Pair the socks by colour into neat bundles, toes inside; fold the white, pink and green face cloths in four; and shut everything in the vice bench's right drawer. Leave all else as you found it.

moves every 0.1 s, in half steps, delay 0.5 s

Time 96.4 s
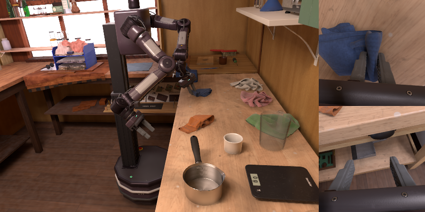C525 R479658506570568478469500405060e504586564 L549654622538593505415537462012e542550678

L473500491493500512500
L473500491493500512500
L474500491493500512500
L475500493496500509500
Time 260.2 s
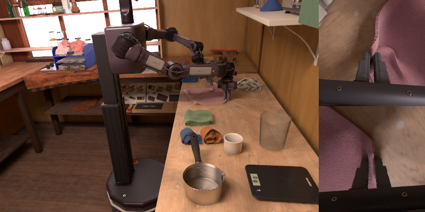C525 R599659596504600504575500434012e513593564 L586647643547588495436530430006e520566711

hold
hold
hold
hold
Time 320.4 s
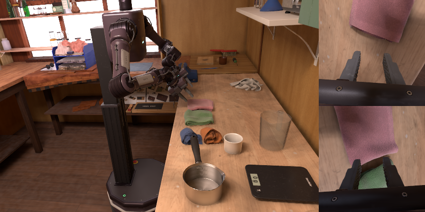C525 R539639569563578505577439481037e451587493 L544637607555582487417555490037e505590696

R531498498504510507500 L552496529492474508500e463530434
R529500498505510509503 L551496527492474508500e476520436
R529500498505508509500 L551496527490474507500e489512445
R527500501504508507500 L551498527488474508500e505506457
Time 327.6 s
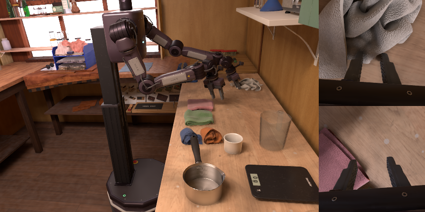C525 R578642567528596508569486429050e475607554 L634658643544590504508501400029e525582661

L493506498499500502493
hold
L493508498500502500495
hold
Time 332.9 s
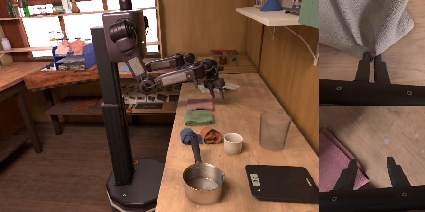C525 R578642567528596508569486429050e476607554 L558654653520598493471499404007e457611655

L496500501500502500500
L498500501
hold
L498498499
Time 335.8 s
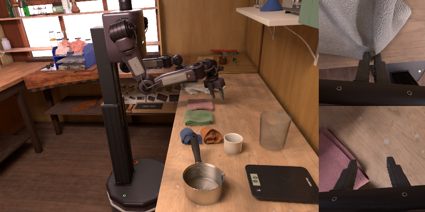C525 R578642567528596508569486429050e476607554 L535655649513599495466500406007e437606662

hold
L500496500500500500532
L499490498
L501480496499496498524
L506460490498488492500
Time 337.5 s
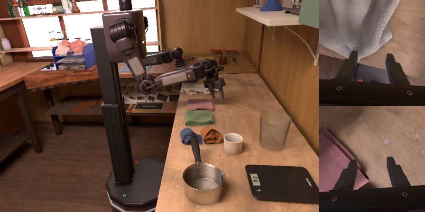C525 R578642567528596508569486429050e476607554 L539640638523597501505500400050e454606685

hold
L498498499500500500500
hold
L498500501
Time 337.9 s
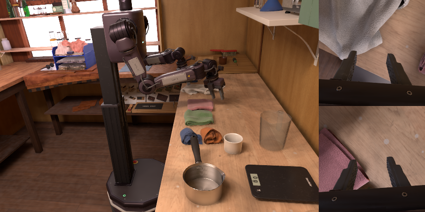C525 R578643567527596508569486429050e476607554 L541639632523597506523500403050e463606688

hold
B500507500
B500518500
B500530500
B500540500
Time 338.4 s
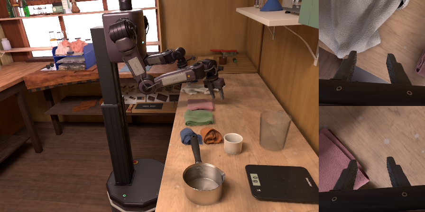C525 R578642567528596508569486429050e476607554 L541639632523597506525500403050e464607687

B500549500
B500554500
B500555500
B500553499
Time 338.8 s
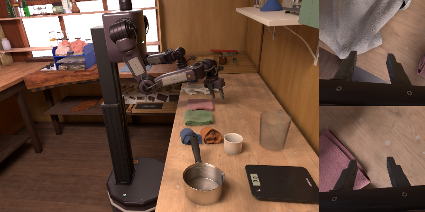C525 R578643569528596509569487429050e476607558 L542639634523597507525501403050e464607691

B500548499
B500540500
B500531500
B500520500
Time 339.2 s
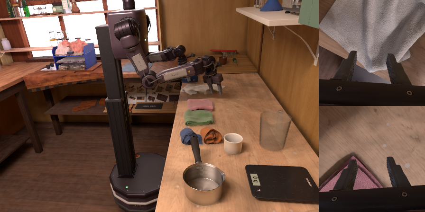C525 R582642594528596508569486429050e480607584 L545639659523597506525500403050e468607717

hold
hold
hold
hold
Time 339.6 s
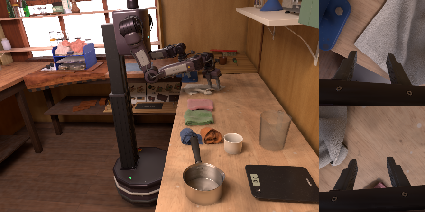C525 R584642615527596508569486429050e482607603 L548639679523597506525500403050e471607736

hold
hold
hold
hold
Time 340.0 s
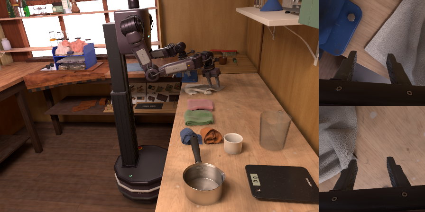C525 R585642618528596508569486429050e482607605 L548639682523597506524500403050e471607738

L497498497
hold
hold
R499498504 L498500501500496500500
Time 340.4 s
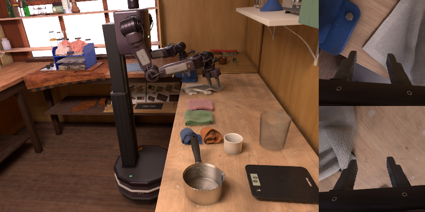C525 R585642617528596508569486429050e482607604 L548639682523597506525500403050e471607737

R502496508502502499500 L499500498500490500500
R506496515504506499500 L498498494500480500500
R510494520504506499500 L500498492499472502497
R510494522504506499500 L500498492499468502500
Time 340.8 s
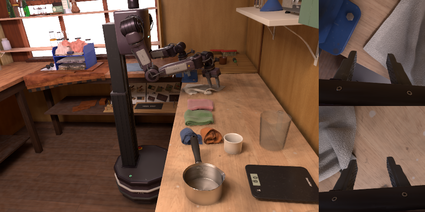C525 R585642617528596508569486429050e482607604 L548639682523597506525500403050e471607737

R510494522504508499500 L497498490499468502500
R509496524504508499500 L498500492498468501500
R509496524506510498500 L498500492498468501500
R511496524504510501500 L498500494499468502500
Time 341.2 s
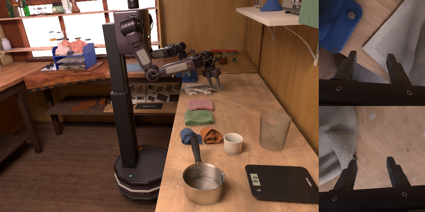C525 R586642620528596509567487427050e484607605 L548639681522597509535500406050e475606738

R511498524504508501500 L500498494499468502500
R511498524504508499500 L500498494498468501500
R509498524502510499500 L498500494498468501500
R511498524502510501500 L499500496498468501500
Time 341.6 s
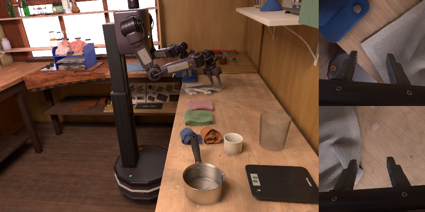C525 R588641624529595510563489423050e485606605 L548639679518598512555500416047e479606737

R511498524502508501497 L499500496498468501500
R509500524502510501497 L499502496499468502500
R509502524502510501500 L501502498498470501500
R511504526502510501500 L499504498498470501500
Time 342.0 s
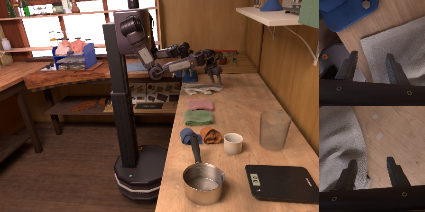C525 R592641631530595511557492418050e489605606 L549639678513598515576500435047e485606735

R511504526502510501500 L499506496498468501500
R510506526502510501500 L501508496498468501500
R509506524501510502500e524486497 L499508498498470501500
R504504513500508500500e524486489 L498504501500482500500
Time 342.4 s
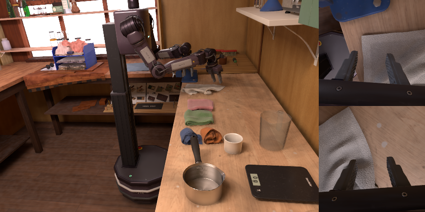C525 R594641636529595511550494414050e492603608 L549640678508598516590500456047e488606733

Re518490484 L498500499500494500500
Re517490487
Re519488486 L498498499
R498498499e523486485
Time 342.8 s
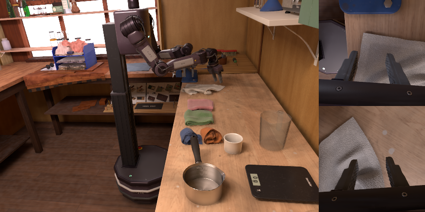C525 R597643642529595510544496410047e497600609 L550641677504599516598500479047e489607731

Re525486485
R501500504501502502500 L498502499500494500497
R506506513501506502500e523482502 L499508498498482501497
R509510524502510501500e527478507 L499512498498472499500
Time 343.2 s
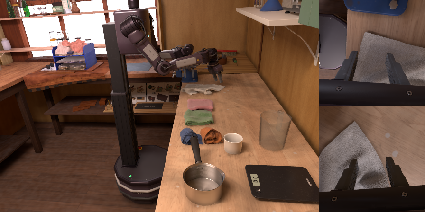C525 R598643643529595509541496409047e500598605 L550642677503599516599500484047e489606731

R511512526503512503500e528476511 L499514498498468499500
R510516526501512504500 L500518500498468501500
R510518526501512504500 L502522499498468499500
R511524526502514506500 L500532500496468499500
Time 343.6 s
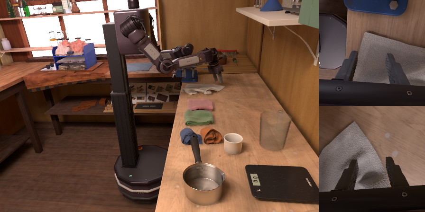C525 R598644644529595509541496409047e503597603 L550642677502599516599500486047e490607731

R510534526500514508500 L501542502496468499500
R508534523500512508500 L499542504496472499500
R504524515500508506500 L499532502498482499500
R500512506 L498518501499490498500
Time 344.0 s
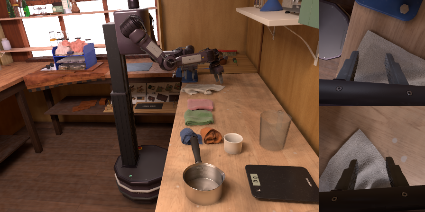C525 R601648650526596507532498405047e509591607 L550646677498599514599500512044e489607729

hold
R497498497
hold
hold
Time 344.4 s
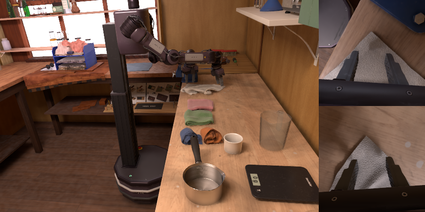C525 R604655656521598505522500403047e515583613 L551655678496599510594501534044e485609725

L498500501
R496500501 L496502501
R496504501 L494506502
R496506501 L494506502
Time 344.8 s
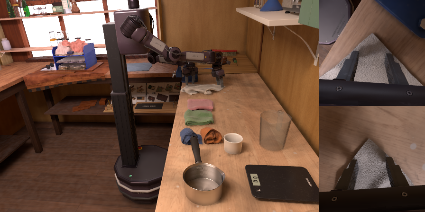C525 R604656656520598505522500402047e515583614 L551657678496599510593500536044e485609725

R498506501 L496506501
R498506499 L498506501
R498506499500500500497 L498506499
R498506499500500500509 L498506499
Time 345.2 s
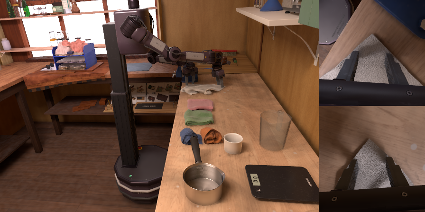C525 R604657657521598505522500402047e515582614 L551657678496599510593500536044e484609725

R498508499500502500492 L498506501500500500495
L498506501
R495506497
hold
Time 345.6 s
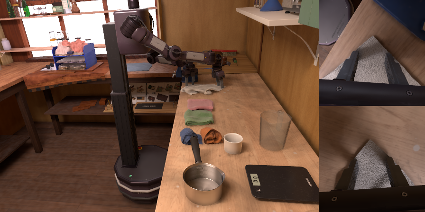C525 R605658657521598505522500402047e516581615 L550659678496599510593500536044e483609725

hold
R495508495
R495508495500500500495 L498506501500500500494
L500506500
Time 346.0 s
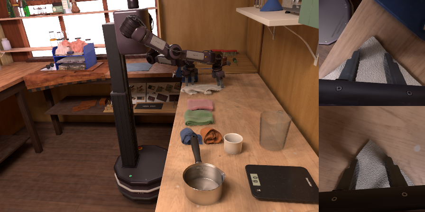C525 R605659657521598504521500402046e517580616 L550659678497600509593500536040e483610724

R495508495501500502493 L500506500502500499493
hold
R493510496500500500494 L498506501501500502494
R493508496 L500506500
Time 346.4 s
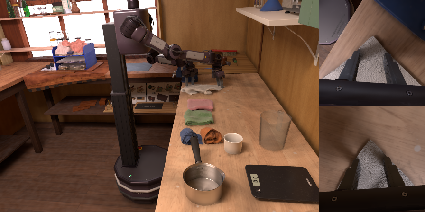C525 R605659657521598505521500402035e517580616 L550659678497600509593500536034e483610724

R493508496498500501494 L498506501500500500493
L498508501
R495508495501502502493 L498508501502500501494
R493508496
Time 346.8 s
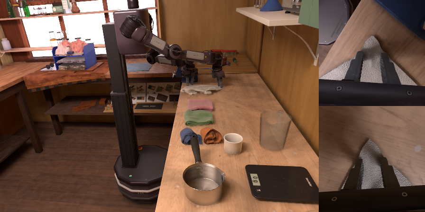C525 R605659658521598505522500402023e516580616 L551659678497600509593500536023e483610724

R495508495500500500495 L498506501501500502495
hold
R495510495 L496508501
R493510496 L498508501
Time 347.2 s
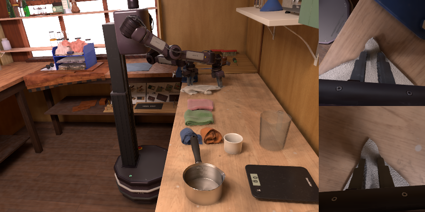C525 R604659658521598504522500402014e516580616 L551659678497600509593500536012e483610724

R493508496
hold
hold
hold
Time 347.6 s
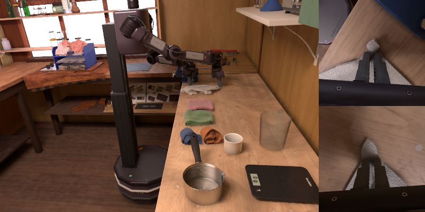C525 R604659658521598505522500402008e516581616 L552659678496600509593500536007e484610723

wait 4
L498506501
hold
hold
hold
L496508501
hold
hold
hold
R495506495
hold
R495508495
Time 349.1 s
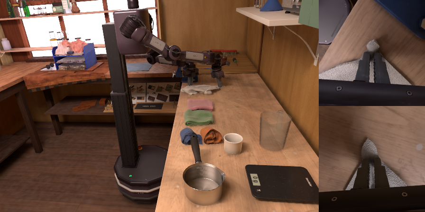C525 R604658658521598505522500402008e516581616 L552659678496600509593500536006e484610723

hold
L498506499
hold
L496508501
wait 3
L496506501
hold
hold
L496508501
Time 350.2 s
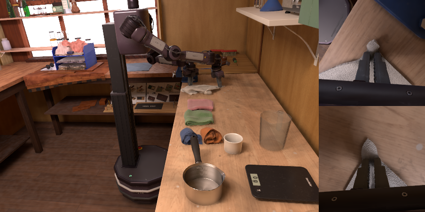C525 R604659658521598505522500402008e516581616 L552659678496600509593500536006e484610723

hold
hold
hold
hold
hold
L496506501
hold
hold
L496508501
hold
hold
hold
hold
hold
L496506501
hold
hold
L496508501
R495506495
hold
R495508495
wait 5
L496506501
hold
hold
L496508501
hold
hold
R495508495501502502505 L496506501502500499507
R495506495
R495506495498500501500
hold
hold
hold
hold
R495508495
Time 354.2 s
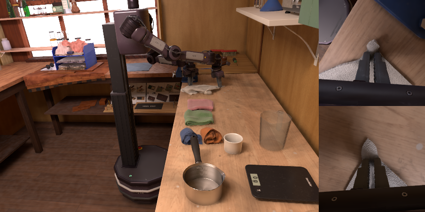C525 R604658658521598505521501402008e516581616 L552659678497600509593499536006e484610724

R495508495501500502494 L496508501501500502493
R495508495501500502494 L496508501501500502493
R495508495500502500494 L496506501501500502493
L498506501501500502495
hold
L496506501502500499500
hold
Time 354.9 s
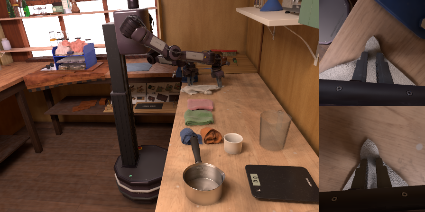C525 R604659658520598505522500402013e516581616 L552659678497600509593500536013e484610723

hold
R495508495501500502490
hold
hold
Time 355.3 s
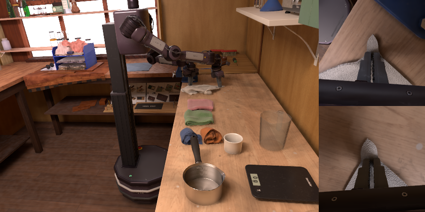C525 R604659658521598505521500402006e516581616 L552659678496600509593500536003e484610723

hold
hold
L496504501
hold
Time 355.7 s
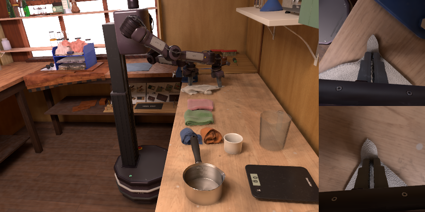C525 R604659658520598505522501402006e516581616 L552659678497599509593499536002e484610724

L498506501
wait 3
R495510495
hold
R495508495 L498504501
hold
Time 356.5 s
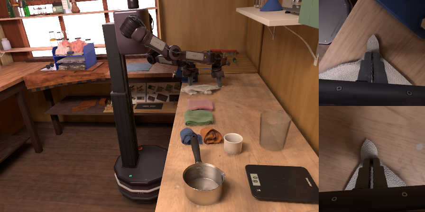C525 R604659658520598505522501402005e516581616 L552659678497599510593500536002e484610724

hold
hold
hold
hold
hold
L498506501
hold
hold
L498504501
R495510495
hold
R495508495
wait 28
R493500496499500498500 L498498499499500498500
R490490494 L501486496499500496500
R487470491499504496500 L504468493497504490500
R484450486500508492500 L508450492496506485500
R483448478498512492500 L506446492494510479500
R485454469498514494500 L506452492494514477500
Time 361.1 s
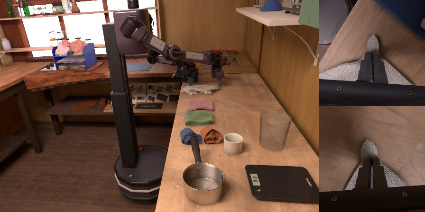C525 R604658658521598505522501402005e516581616 L552659678497599510593500536002e484610724

R492472477499510496500 L505474495496510485500
L501492498
R499500498
hold
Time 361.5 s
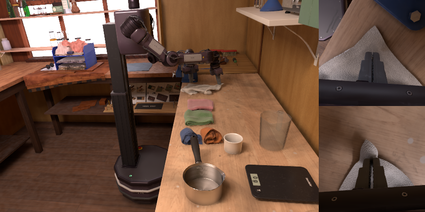C525 R602651656525597503518499402005e511588611 L554651677506600507594492533001e485609727

hold
hold
L496498501500500500507
L499500502501500502517
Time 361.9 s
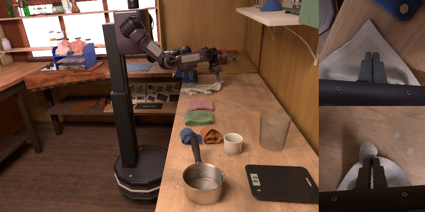C525 R601647652527596501512498401004e508592608 L554646676515599503595484528001e483608731

L500502506501498504500
L499502511502496506529
L497504513502496508500
L497510511500496508530
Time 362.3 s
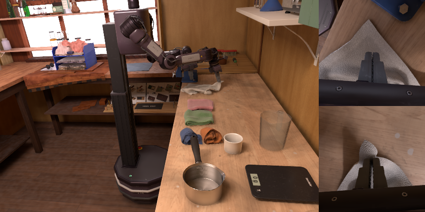C525 R601646652527596501512498401004e507592608 L554646676515599503595484528001e483608731

L496516507501496510500
L495522505501494512507
L493530504501494510500
L492534500500494508500
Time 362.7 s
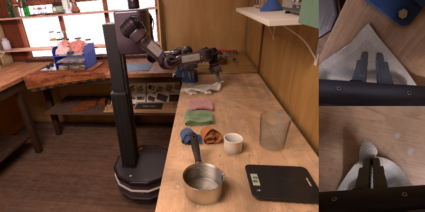C525 R601647652527596501512498401004e508592608 L555647678512599504595488530020e483608730

L491526498500494506500
L494516500499496504500
hold
R498498499 L498500499
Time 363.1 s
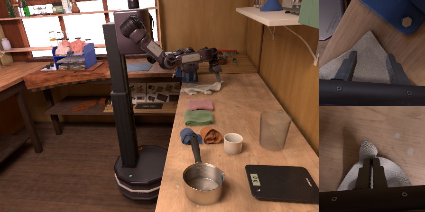C525 R601647652527596501512498401004e507592608 L554652680502600505594496534049e483609726

hold
hold
hold
hold
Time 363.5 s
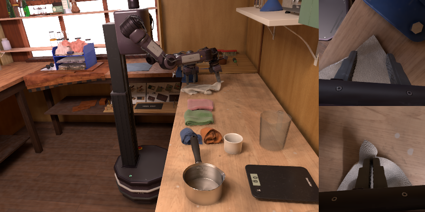C525 R601647652527596501512498401004e507592608 L553657681498600505593500537049e481610724

L498500494
L498502486
L498504486
L498506492
L498506499
L498506501
L498506501
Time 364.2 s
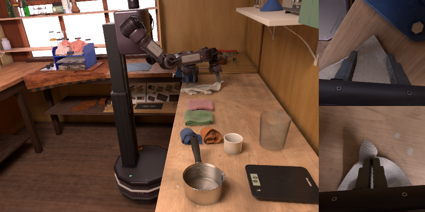C525 R601647652527596501512498401004e508592608 L553657680498600505593500537049e482610723

L498508499
L498508499500500500494
L498508501
hold
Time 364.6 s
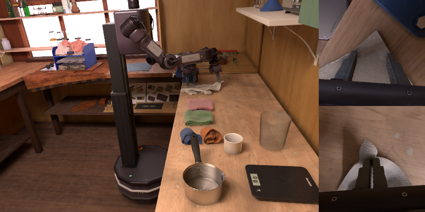C525 R601647652527596501512498401004e508592608 L553658678498600505593500537049e482610722

L498506499
hold
hold
L496506499502500499493
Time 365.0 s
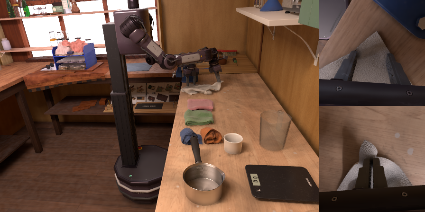C525 R600646652527596501512498401004e508592608 L553659678499600504593500537049e481610721

hold
R498498499 L496504501
hold
L496506501501500502492
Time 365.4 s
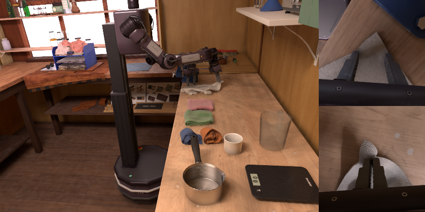C525 R601647652527596501512498401004e508592608 L553659678498600504593500537043e481610721

hold
hold
hold
L496506499500500500493
